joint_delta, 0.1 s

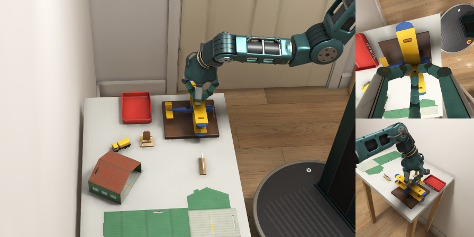R joints 23 16 81 -27 -68 -134, 469 -214 102, -1 1 -100, -43 90 1, 14, tips 0 -16 151, 14 8 151, -13 8 151. Torso joints 822. Base. Camera 1143 824 1362, -34 -58 -74, -88 47 4

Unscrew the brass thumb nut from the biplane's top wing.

R539469542670587205486t500505498i493496497m506497497 B500500500
